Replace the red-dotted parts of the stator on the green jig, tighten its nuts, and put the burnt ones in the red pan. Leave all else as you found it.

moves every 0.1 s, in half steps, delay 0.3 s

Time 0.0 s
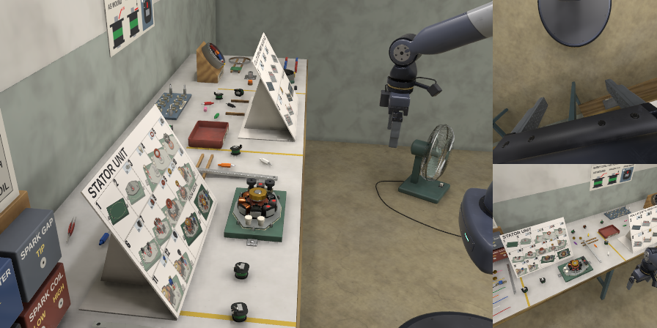C527 R599631551501600501478501403110e658525513

hold
R500496500
R500486500e500486500
R500472500e500470500
R502458500e500460500
R502450500e505458497
R500450500e505458497
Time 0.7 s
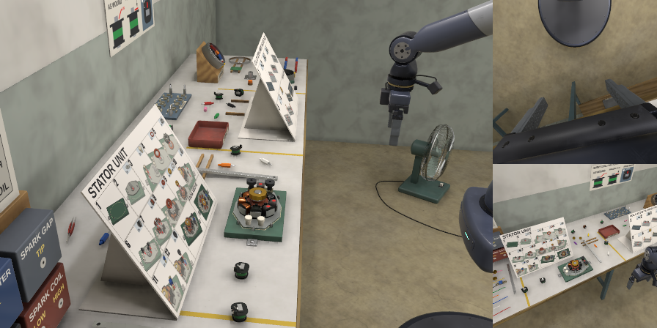C527 R599628551501600501478501403110e658522513

R500456500e500458500
R500456500e500458500
R502458500e500458500
R502460500e500458500
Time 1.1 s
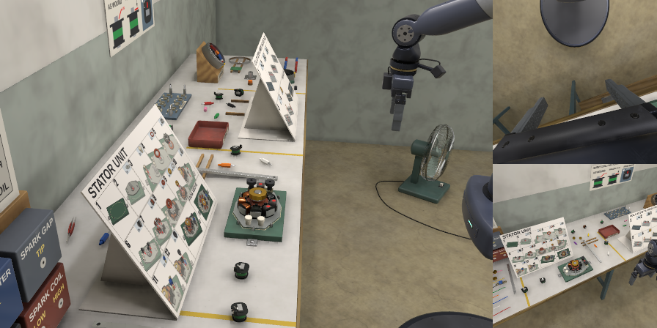C527 R599617551501600501478501403110e659512513

R500460500e500458502
R500458500e498458501
R500460500e500458502
R501460502e500458500
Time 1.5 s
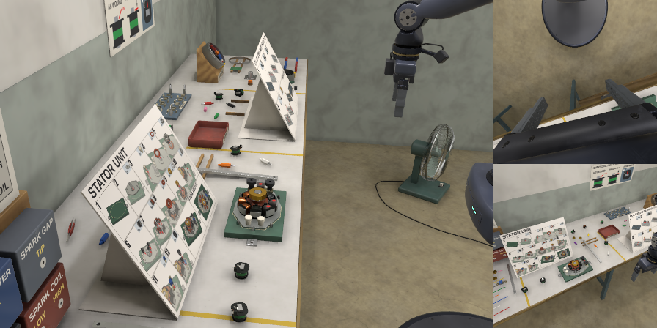C527 R599608551501600501478501403110e659503513

R502464500e498460501
R500476500e493464504
R500490500
hold
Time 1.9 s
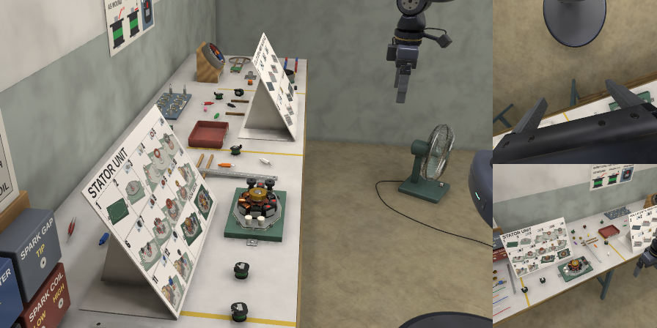C527 R599599551501600501478501403110e658494513

hold
hold
hold
R491498502501490511500
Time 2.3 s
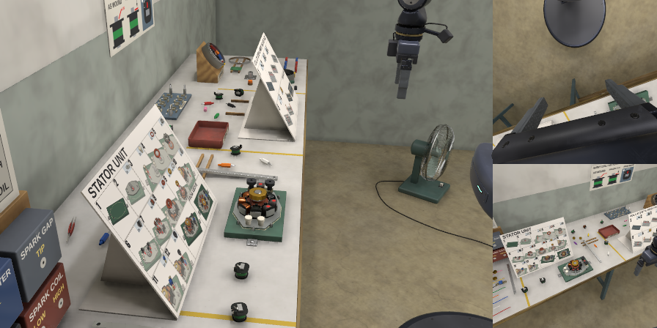C527 R599598551501600501478501403110e658492513

R482500506503480521500
R474500506503470530500
R466500506503464538500
R464498505499460543500
R466498504498460543500
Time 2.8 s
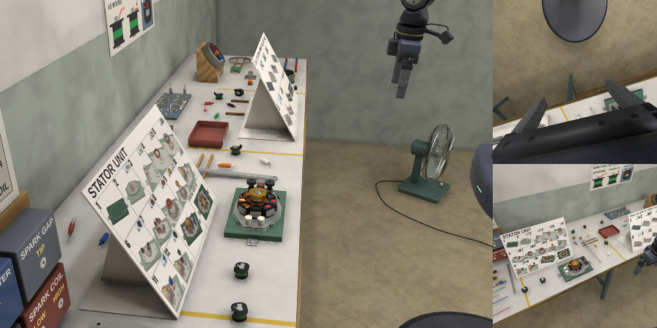C527 R596598552490600501488500401110e660491512

R468496502497466536500
R475496502497472528500
R485498502498480518500
R491498502497488512500
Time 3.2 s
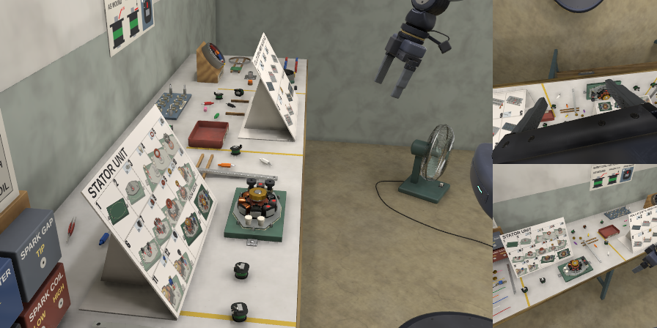C527 R588598552462592493517500401110e660492513

hold
hold
hold
B502500500
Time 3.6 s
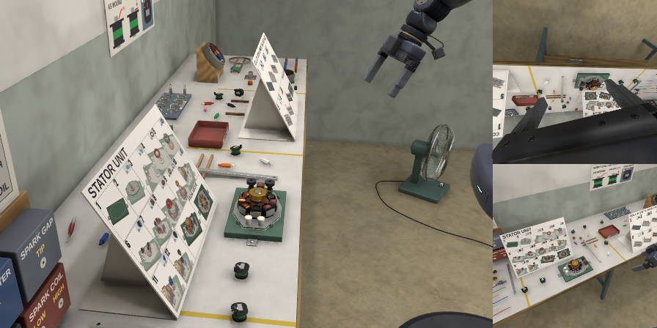C527 R585598553452587485529500404110e659492516

B510499500
B521498500
B531496500
R496502501 B540495500
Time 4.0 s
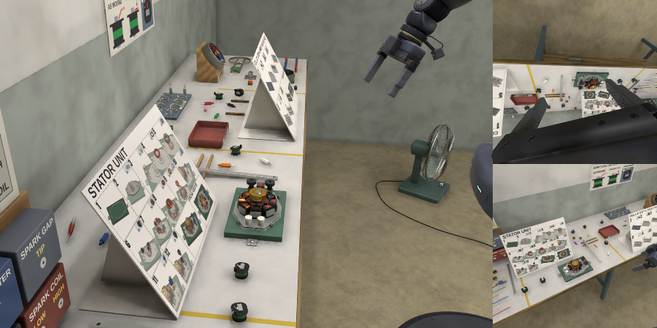C527 R584598553452586486529500404110e657492516

B549494500
B556494500
B562493500
B564493499
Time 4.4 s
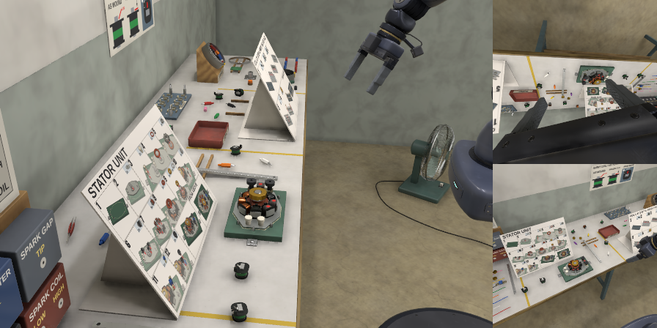C527 R565598560452586486529500404110e641492522

B564493499
B565492500
B563492500
B560493500
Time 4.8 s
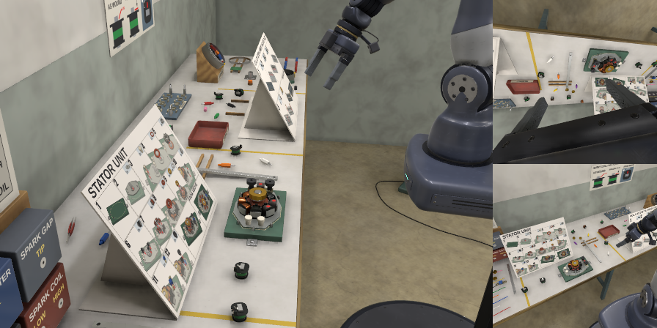C527 R541598568452587486529500404110e614492531

B555494500
B547495500
B538496500
B530497500
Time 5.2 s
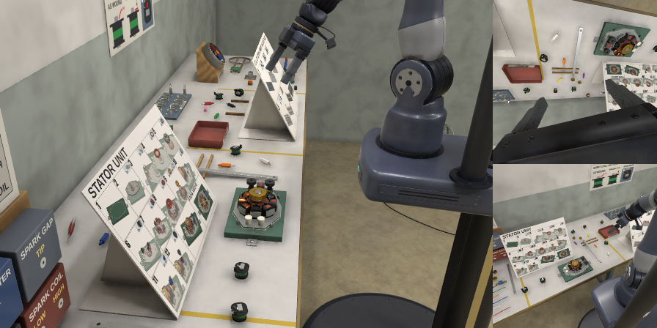C527 R513598578452587486529500404110e589492540

B518498500
B508499500
hold
hold
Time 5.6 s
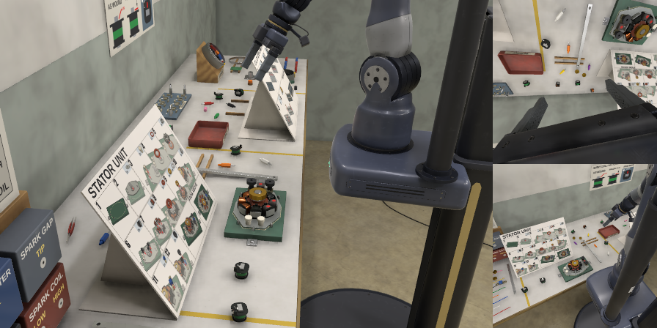C527 R503598582452587486529500404110e577492545

hold
hold
R502512482501504496470
R502526457502508490500
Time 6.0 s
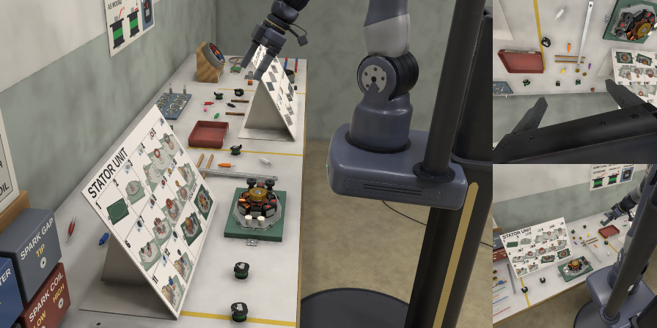C527 R503598582452587486529500404110e577492545

R503542429504514484500
R506556409503518478500
R507562397504520476500
R508564393502520476500
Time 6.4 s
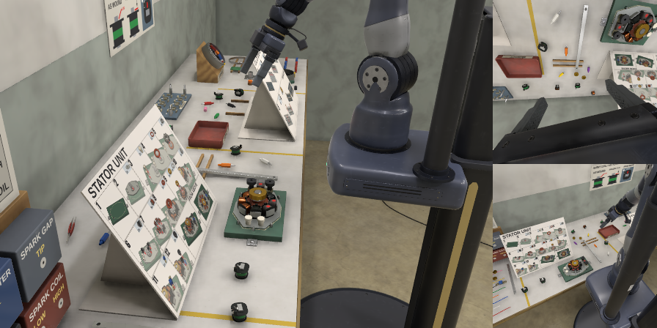C527 R504605570459591491521500402105e577492542

R509564389500522475500
R508566387500522475500
R507566388500522475500
R507564390498522475500
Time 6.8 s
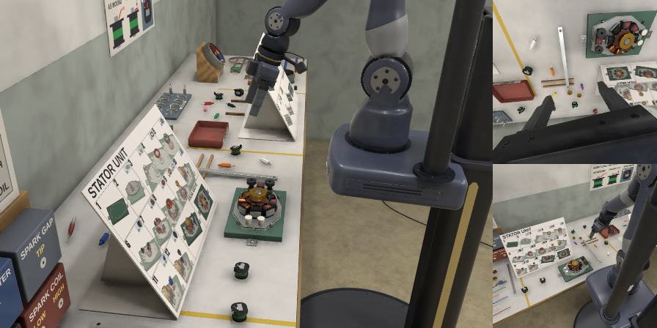C527 R505618549474596498508500400080e570492540

R507558397498520477500
R508550409497516481500
R506536435496512484500
R504522460497510489500
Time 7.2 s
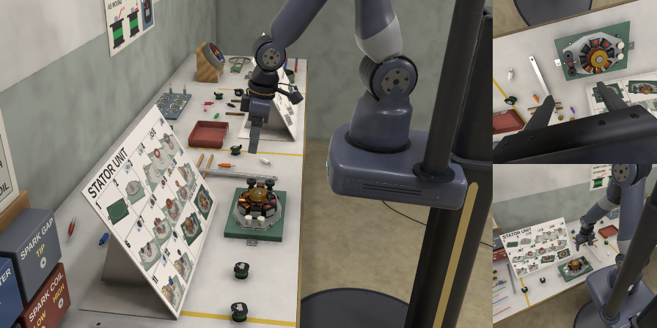C527 R506631525491600502492501400080e551498531

R502512476
R501506486497502497500
R501502496
R502500500
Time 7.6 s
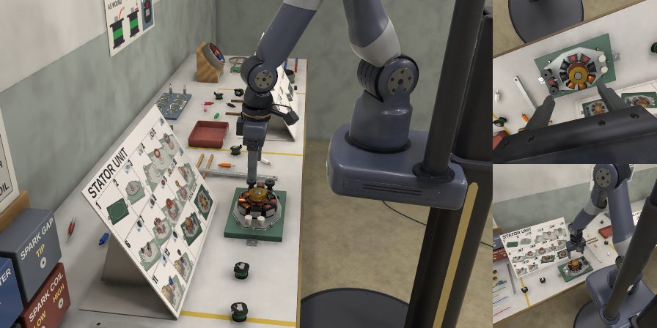C527 R507638514499600501485501401080e543502525

hold
hold
R501500502
hold
hold
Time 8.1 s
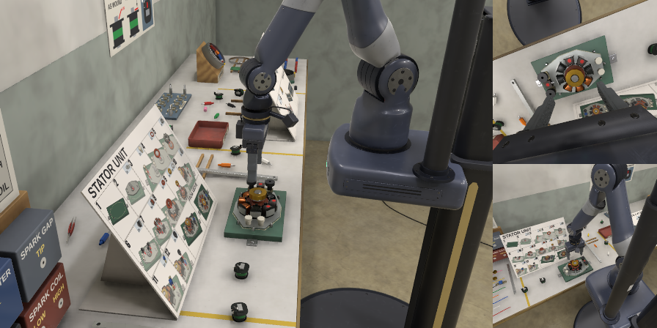C527 R507638514500600500485500401080e543502524

hold
hold
R501498502
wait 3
R502502500500524500476
R504508501500552500500
R504512501500578500500
R504514499500596500500
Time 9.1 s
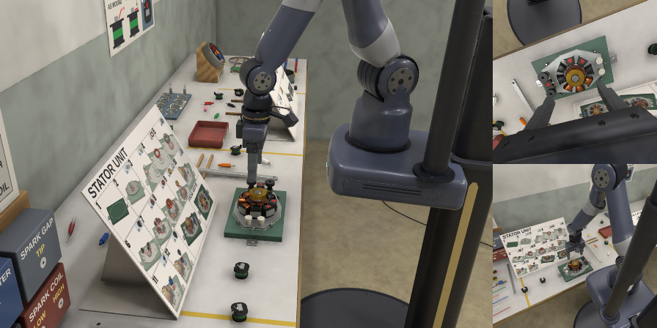C527 R508638514500600500478500402079e542502525

R504516499500606500500
R504516499500608500500
R504514499500608500500
R504514499500610500500
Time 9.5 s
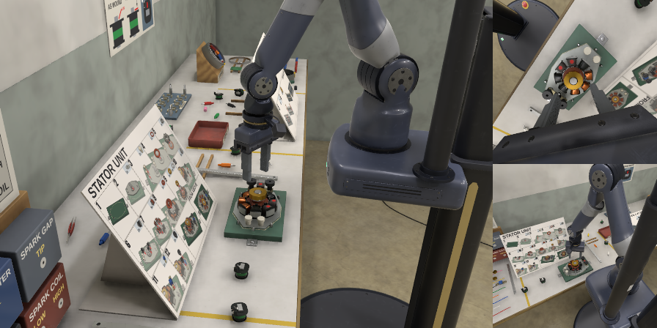C527 R508641514500600500421500438056e540504523

R504516499498610500500
R504516499498608500500
R504516499500608500500
R504516499500602500500
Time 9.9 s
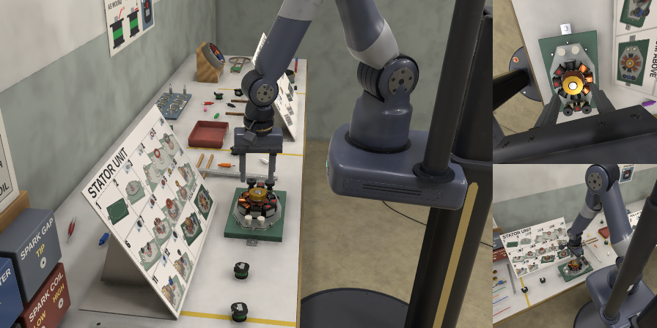C527 R509645513500600500401500516056e537506522

R502516500500582500500
R502516500500556500500
R502522500500528500500
R502524500500508500500
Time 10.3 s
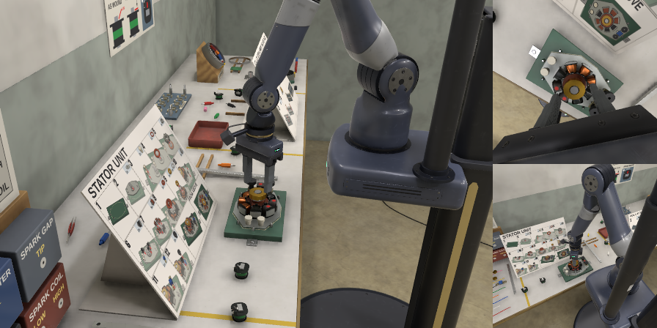C527 R510649513500600500442500582056e533509521

R501518502
hold
hold
hold
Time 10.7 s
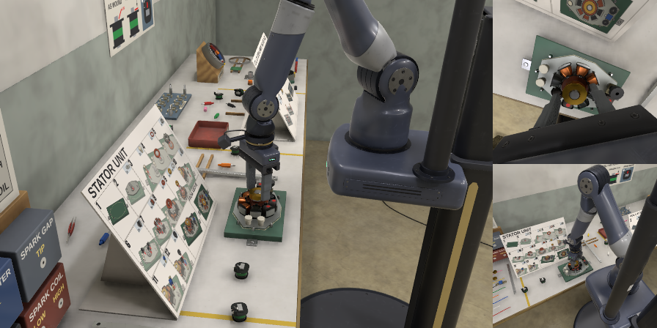C527 R510653513500600500449500586056e529512519

R502500500500500500494
R502500499500500500477
hold
hold
hold
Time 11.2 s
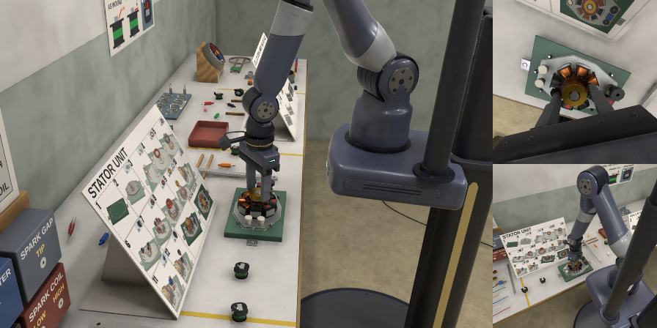C527 R510653513500600500449500586043e529512519

R501500502500492502500
R501498502500450502500
R501498502500406500500
R502498500500386500500
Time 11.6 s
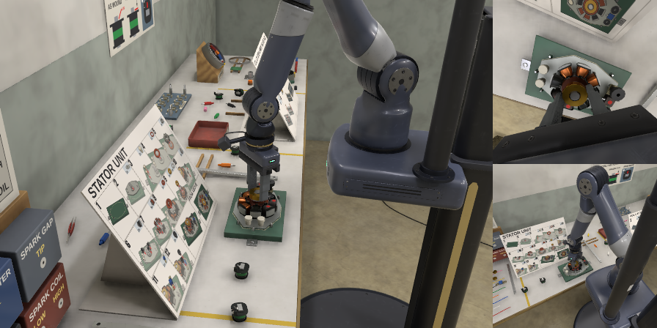C527 R510653513500600500443500582043e529512519

R502498500500382500500
R502498500500380500500
R502498500500382500500
R502498500500382500500
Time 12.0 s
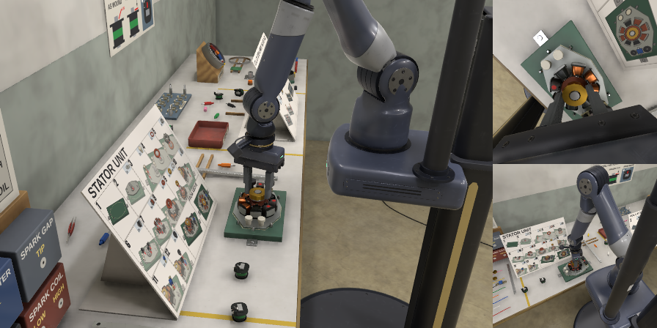C527 R510653513500600500402500522042e529512519

R502498500500382500500
R502498500500384502500
R502498500500380502500
R502498500500382502500
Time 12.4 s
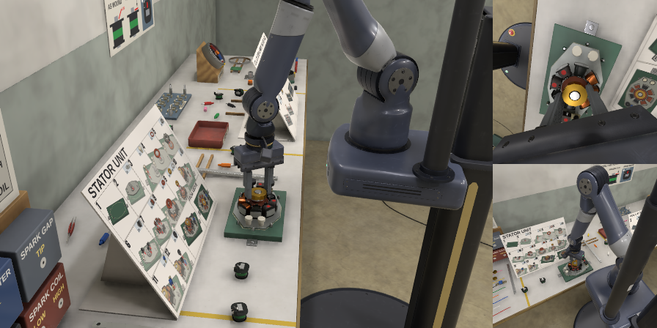C527 R510653513500600500422500438042e529512519

R502498500500382502500
R502498500500384500500
R501498502500382500500
R501498502500380500500
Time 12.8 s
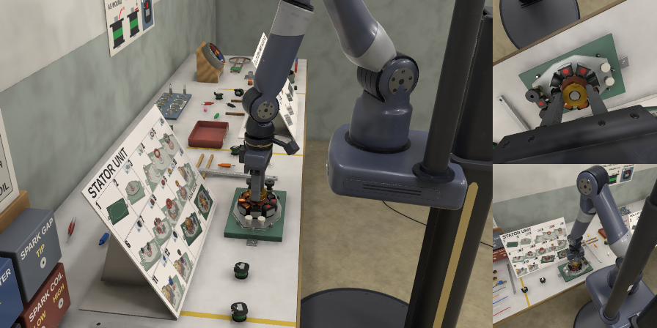C527 R510653513500600500500500400042e529512519

R501498502500380500500
R501498502500382500500
R501498502500382500500
R501498502500382500500
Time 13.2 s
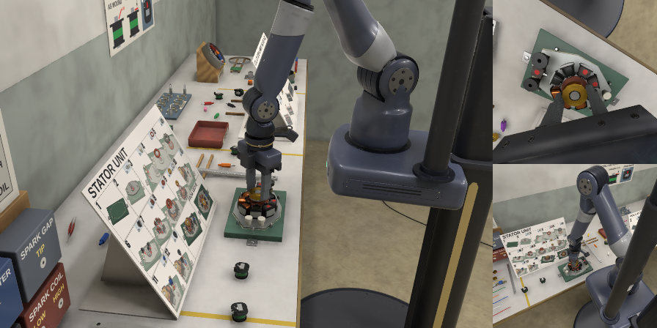C527 R510653512500600500584500446042e529512519

R501498502500382500500
R501498502500382500500
R501498502500382500500
R501498502500384500500
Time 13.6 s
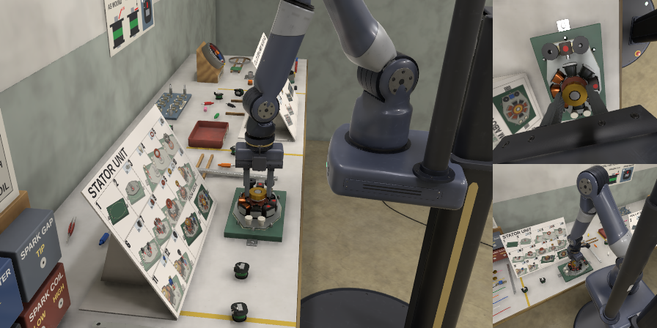C527 R510653512500600500598500521042e529512519

R501498502500382500500
R501498502500382500500
R501498502500396500514
R501498502500480500508
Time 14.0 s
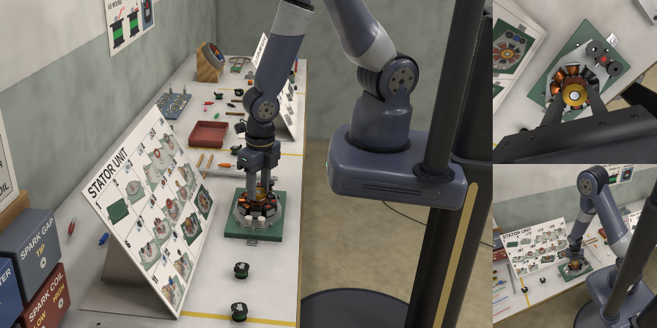C527 R510653513500600500535500594042e529512519

R501498502500570500500
R502500500500610500500
R500500500500618500500
R500500502500618500500
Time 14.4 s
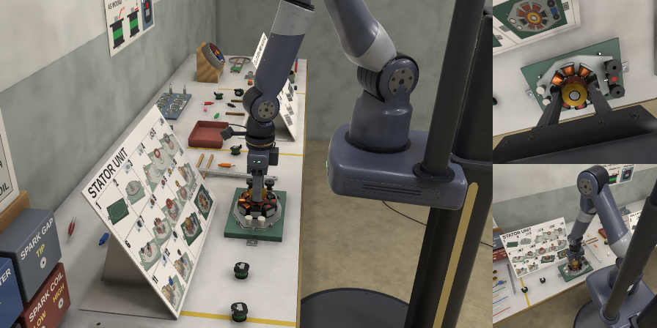C527 R510653513500600500529500596050e530512519

R501500502500620500500
R502498500500618500500
R502498500500618500500
R501500502500616500500
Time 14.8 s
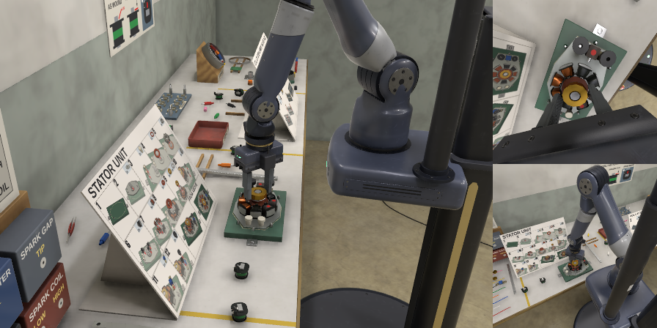C527 R510653513500600500597500526050e529512519

R501500502500620500500
R502498500500618500500
R502498500500616500500
R501500502500620500500
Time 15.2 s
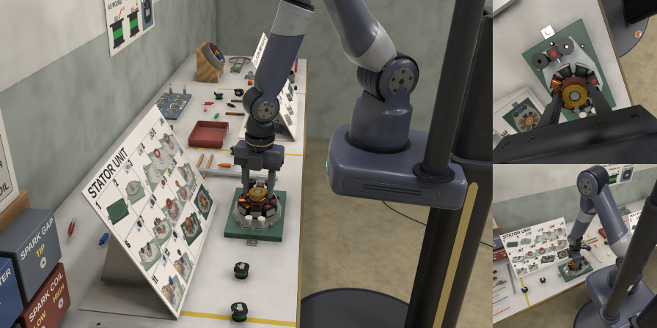C527 R510653513500600500587500450050e529512519

R500500502498616500500
R500498500498620500500
R502498500500618500500
R502500500500616500500
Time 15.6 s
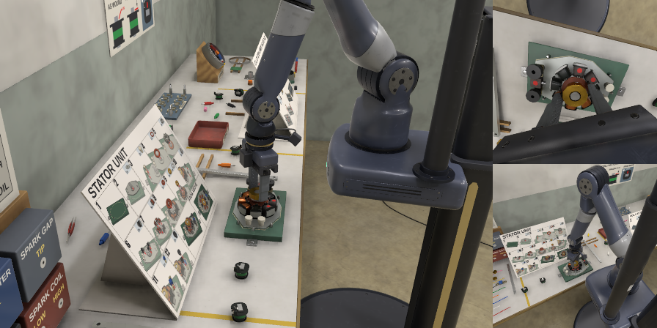C527 R510653513500600500516500401050e529512519

R501500502500618500500
R501498502500618500500
R502498500500616500500
R502500500500620500500
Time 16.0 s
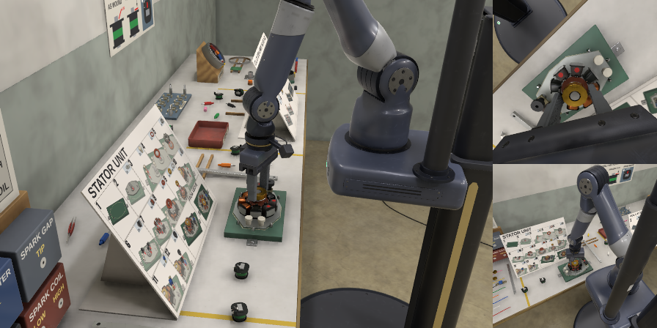C527 R510653513500600500433500426050e529512519

R501500502500618500500
R500498502500620500500
R500498500500618500500
R502500500500620500500
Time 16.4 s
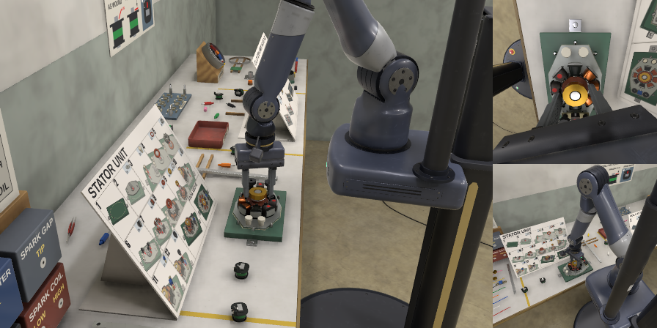C527 R510653513500600500401500516050e529512519

R501500502500608500500
R501498502500568500500
hold
R502500500500504500500
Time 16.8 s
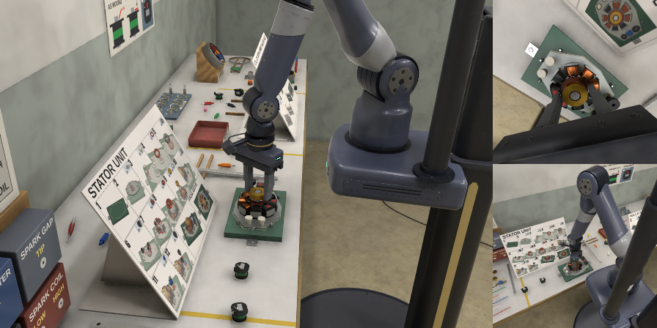C527 R510653513500600500445500583050e529512519

hold
hold
R501498502500450502487
R501498502500400502500
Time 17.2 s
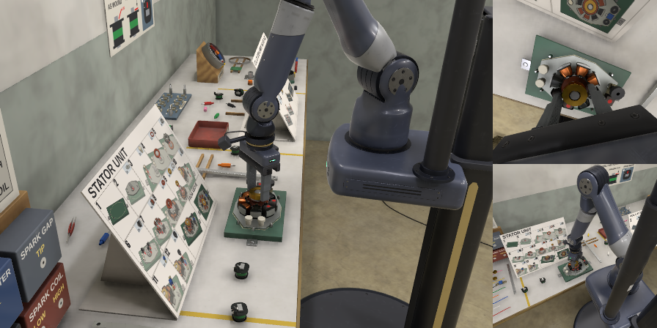C527 R510653513500600500449500586050e529512519

R500498500500384500500
R500498500500382500500
R500498500500382502500
R502498500500382502493
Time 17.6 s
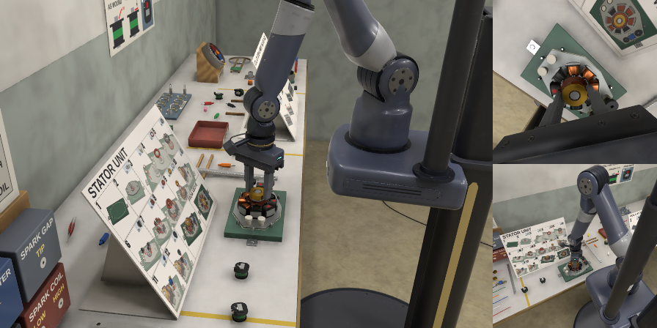C527 R510653513500600500409500542043e529512519

R502498500500382500504
R502498500500380500500
R502498500500380502500
R502498500500380502500
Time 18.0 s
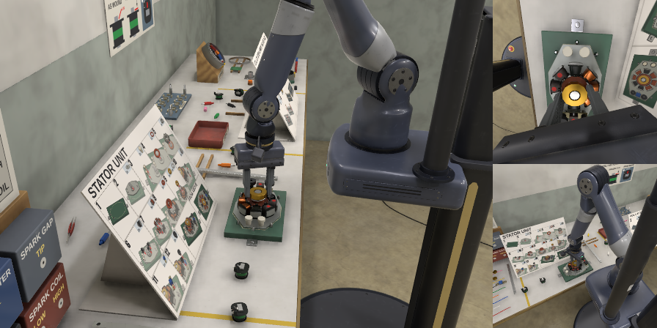C527 R510653513500600500410500457043e529512519

R502498500500384502500
R502498500500382500500
R502498500500380500500
R501498502500382500500
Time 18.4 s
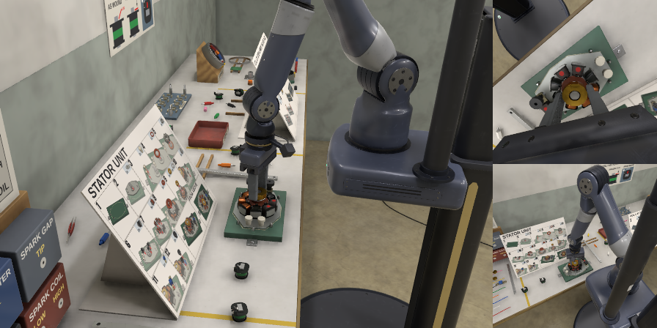C527 R510653513500600500478500403043e530512519

R501498502500380500500
R501498502500382502500
R501498502500380502500
R501498502502384500500
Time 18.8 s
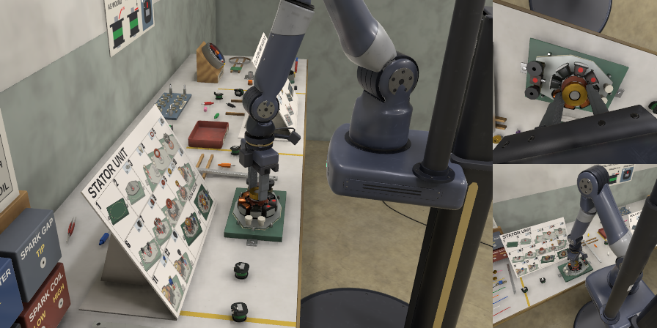C527 R510653512500600500562500421043e530512519

R501498502502380500500
R501498502501380502500
R501498502500382502500
R501498502500380502500
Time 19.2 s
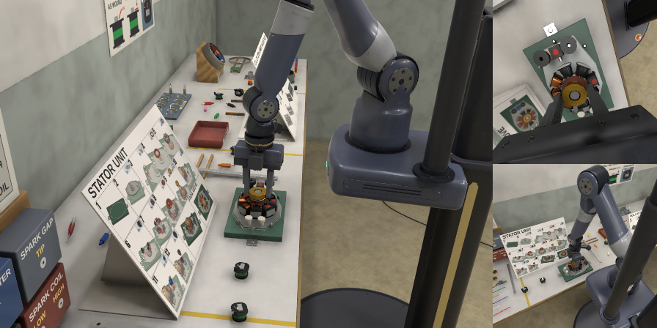C527 R510653512500600500600500500043e530512519

R501498502500380502500
R501498502500382502500
R500498502500380502500
R500498502500400502514
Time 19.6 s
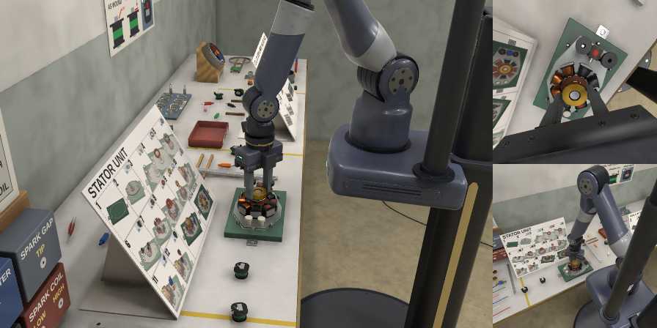C527 R510653512501600500563500578043e530512519

R500498502500480502507
R500498502500568502500
R501500502498612500500
R502500500498618500500
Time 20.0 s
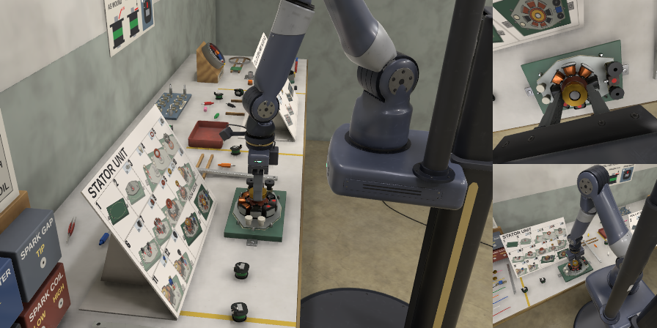C527 R510653513500600500509500600050e530512519

R502500500500618500500
R502498500500620500500
R501498502500620500500
R501500502500620500500
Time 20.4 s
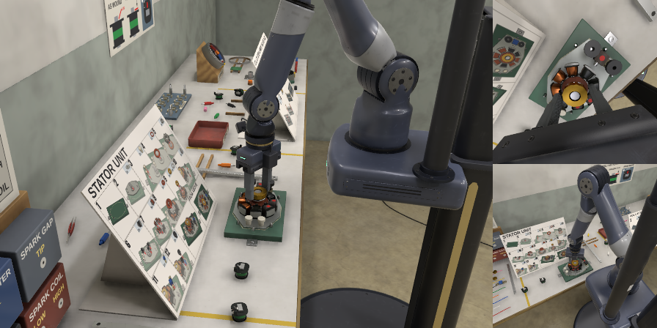C527 R510653513500600500581500558050e530512519

R502500500498618500500
R502498500498616500500
R501498502500618500500
R501500502500618498500
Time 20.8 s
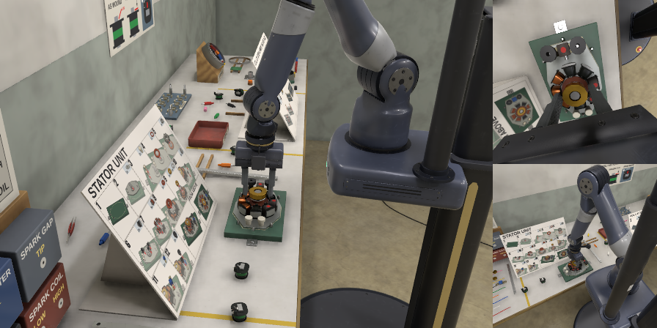C527 R510653513499600500596500473050e530512519

R502500500498620500500
R500498500498620500500
R500498500500616500500
R501500502500618500500
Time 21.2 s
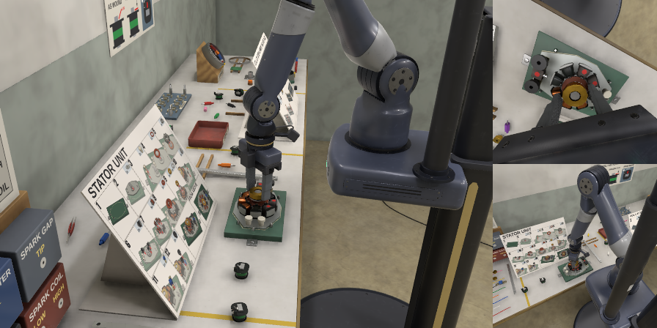C527 R510653513500600500538500407050e530512519

R501500502498620500500
R501498502498618500500
R502498500500616500500
R502500500500618500500
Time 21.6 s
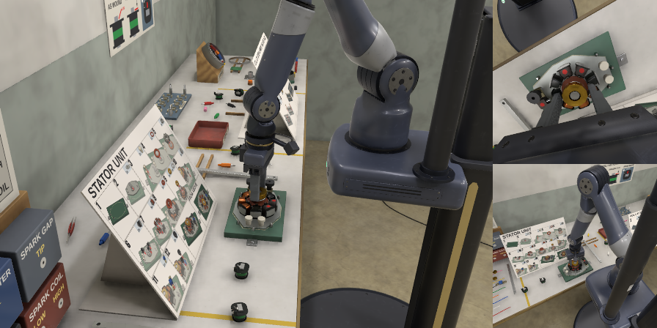C527 R510653513500600500451500413050e530512519

R502500500498618500500
R500498502498618500500
R500498502500616500500
R502500500500616500500
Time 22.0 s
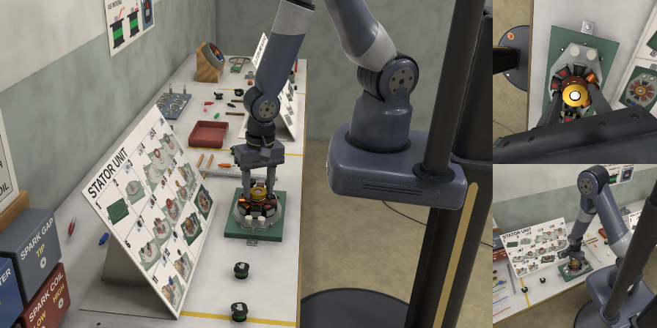C527 R510653513500600500400500494050e530512519

R502500500500620500500
R501498502498612500500
R501498502498570500500
hold
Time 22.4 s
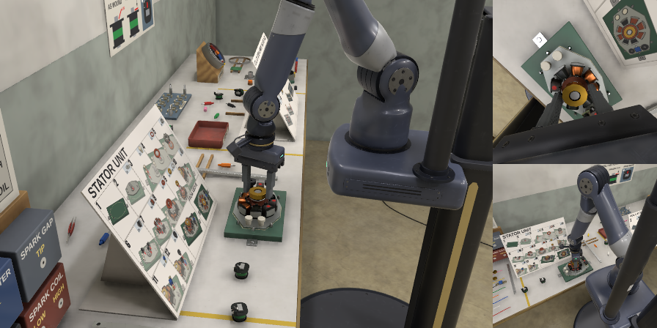C527 R510653513500600500432500573050e530512519

hold
hold
R502500500502450500487
R500500500502400500500
